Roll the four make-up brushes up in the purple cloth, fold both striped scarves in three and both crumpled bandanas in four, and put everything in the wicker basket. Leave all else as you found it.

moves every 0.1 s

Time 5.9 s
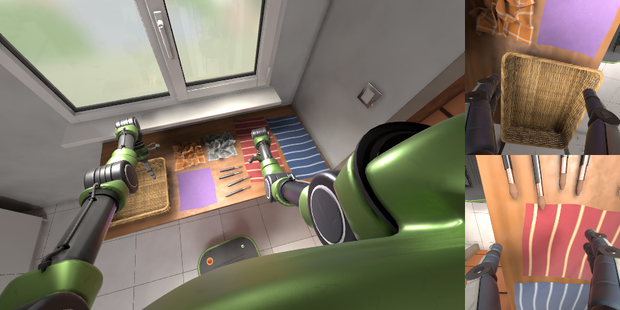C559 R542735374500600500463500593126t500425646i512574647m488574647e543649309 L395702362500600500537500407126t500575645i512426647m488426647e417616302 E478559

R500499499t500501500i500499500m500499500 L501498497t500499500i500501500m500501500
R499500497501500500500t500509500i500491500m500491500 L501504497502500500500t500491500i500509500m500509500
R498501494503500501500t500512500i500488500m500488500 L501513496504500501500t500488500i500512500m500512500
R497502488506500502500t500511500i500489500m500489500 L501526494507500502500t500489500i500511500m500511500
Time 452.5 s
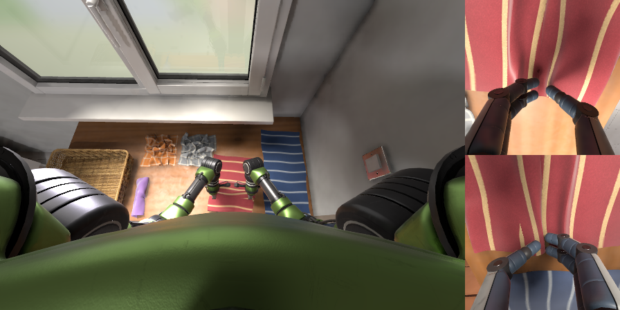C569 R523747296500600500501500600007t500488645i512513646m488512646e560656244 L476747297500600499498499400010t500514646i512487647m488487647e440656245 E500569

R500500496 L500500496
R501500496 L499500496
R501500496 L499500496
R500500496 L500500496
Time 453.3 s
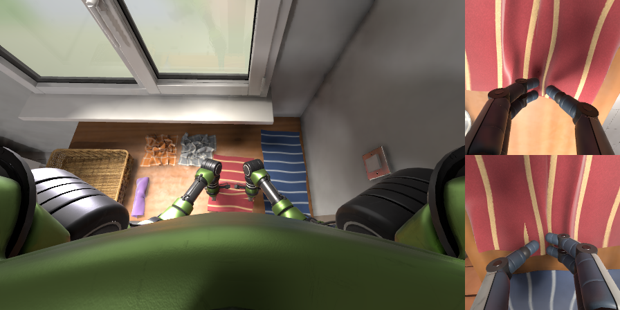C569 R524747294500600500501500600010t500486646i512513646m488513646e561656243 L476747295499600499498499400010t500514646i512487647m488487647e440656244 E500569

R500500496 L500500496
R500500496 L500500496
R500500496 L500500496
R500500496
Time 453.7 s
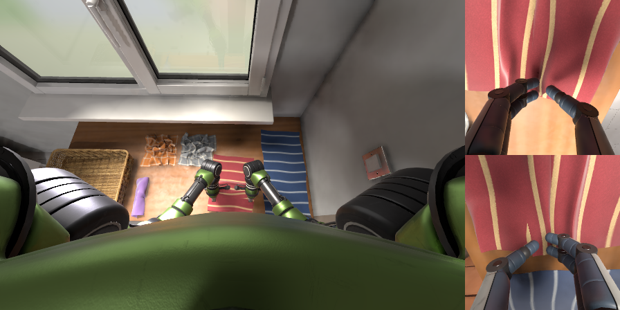C569 R524747293500600500501500600010t500486646i512513646m488513646e561656242 L476747294499600499498499400010t500514646i512487647m488487647e439656243 E500569

R500500496 L500499497
R500500496 L500499497
R501500496 L500500496
R501500496 L500500496
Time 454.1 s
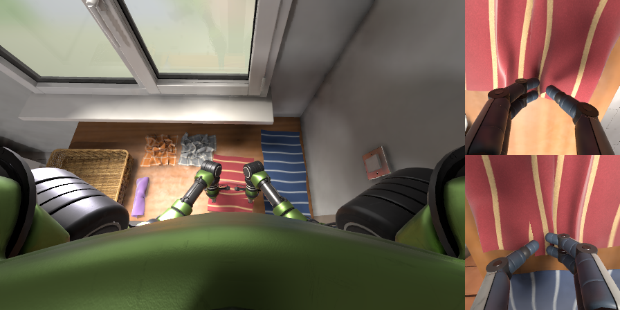C569 R524747292500600500501500600010t500486646i512513646m488513646e562655241 L476747293500600499498499400010t500514646i512487647m488487647e439656242 E500569

R500500496 L499500496
R500500496 L499500496
R500500496 L499500496
L500500496
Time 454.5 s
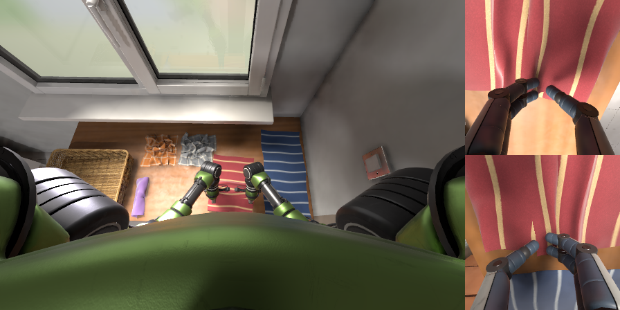C569 R524747291500600500501500600010t500486646i512513646m488513646e562655240 L476747292500600500498500400010t500514646i512487647m488487647e438655241 E500569

R500500496 L500500496
R500499496 L500500496
R500499496
R500500497 L500500496
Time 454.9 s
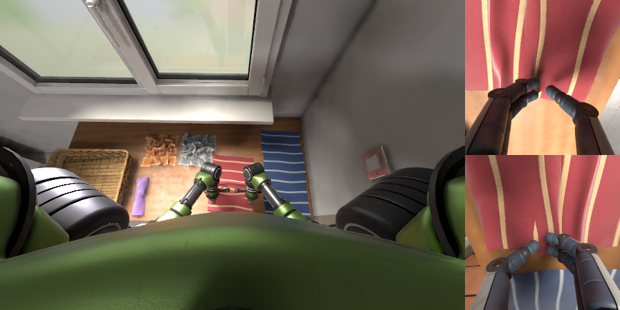C568 R524747290500600500501500600010t500486646i512513646m488513646e563655240 L476747291500600500498499400010t500514646i512487647m488487647e438655241 E500569

R500500497
R500500496 L499500496
R500500496 L499499497
R500500496 L500500496
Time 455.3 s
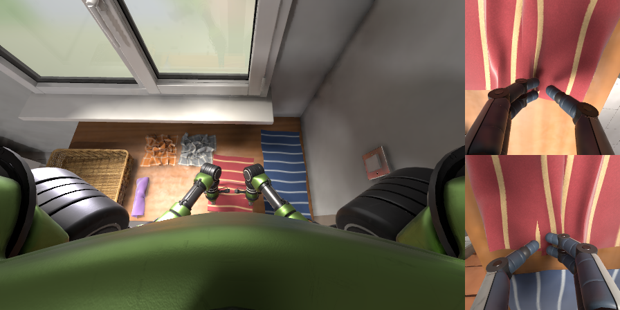C569 R524747289500600500501500600010t500486646i512513646m488513646e563655239 L475747290500600499498499400010t500514646i512487647m488487647e437655240 E500569

R500500496 L500500496
R500500496
R500500496 L500500497
L500499497
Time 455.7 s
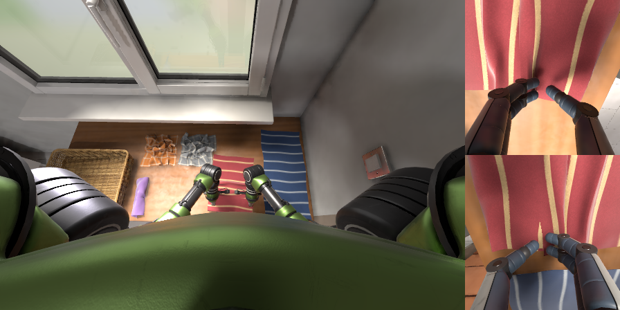C568 R524747288500600500501500600010t500486646i512513646m488513646e564655238 L475747289500600499498499400010t500514646i512487647m488487647e437655239 E500569

R501500498
R501500498
L500500499
hold
hold
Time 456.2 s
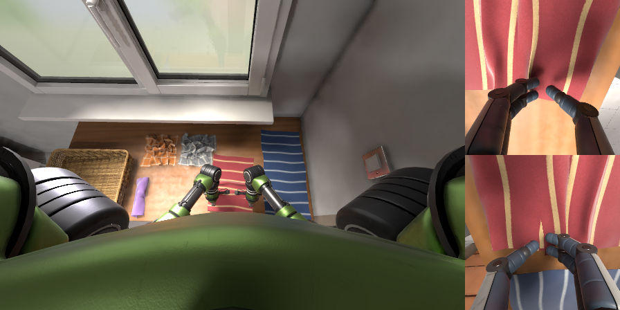C568 R524747287500600500501500600010t500486646i512513646m488513646e564655238 L475747288500600499498499400010t500514646i512487647m488487647e436655239 E500569

R500502500502500500500 L500503500502500500500
R499505499503500500500 L500506500503499500500
R499507499504500500500 L500508499505499499500
R499507499504500500500 L500508499505499499500
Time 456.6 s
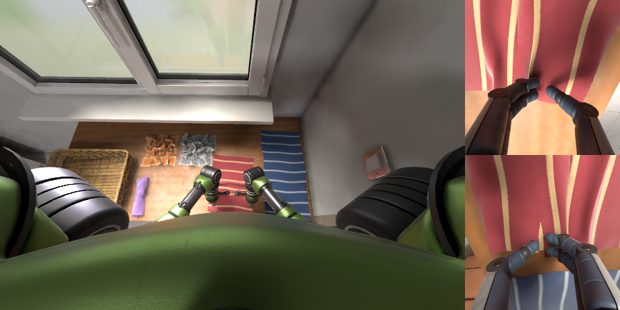C569 R524749287500600503501497600010t500486646i512513646m488513646e565655238 L475749288500600503499503400010t500514646i512487647m488487647e436655238 E500569

R500505499 L500506500
hold
hold
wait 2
R500500500 L500500499
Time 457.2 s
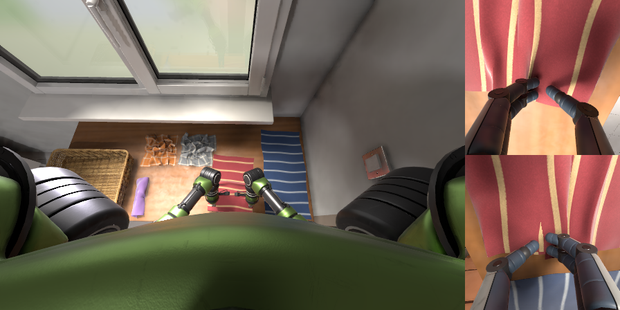C568 R524750287500600505501495600010t500486646i512513646m488513646e565655237 L475750289500600505500505400010t500514646i512487647m488487647e435655238 E500569

R500501500 L500501499
R500502500 L500502499
R499502500 L500502500
R500502500 L500502500
R500502500
R500502500
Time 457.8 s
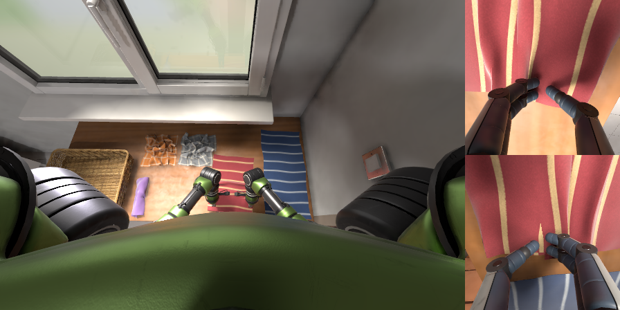C568 R524751287500600505501495600010t500486645i512513646m488513646e565655238 L475751289500600505500505400010t500514646i512487647m488487647e435655238 E500569

hold
Lm500500499
Li500500499
Lt500501500
L500502500
R500502501t500489500i500509500m500510500 L500502501t500510500i500491500m500492500
R500502502t500478500i500517500m500521500 L500501502500500500500t500521500i500483501m500482501
R500502503t500467499i500524500m500532499 L500501503499500500500t500533499i500475501m500470500
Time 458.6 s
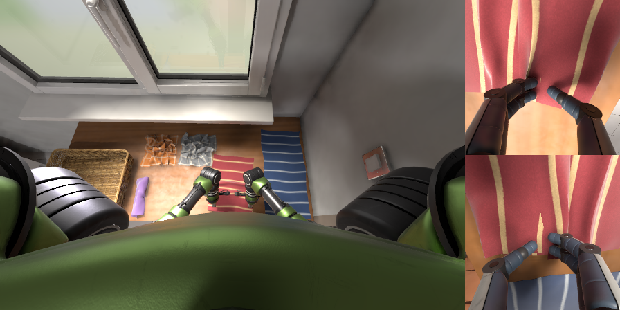C568 R524751288500600505501495600023t500480645i512520646m488521646e565655238 L476751289500600505500505400022t500520645i512481646m488481646e436655239 E500569

R501501503499500500500t500459497i500527500m500539496 L500501503t500541497i500468500m500462498
R501502502t500461495i500522500m500524499 L500502503t500539495i500472499m500463496
R501502502499500500500t500471495m500508500 L500502503499500500500t500528495i500487499m500482498
R500500503t500489499i500506500m500497502 L500500503t500507500i500497500m500501501
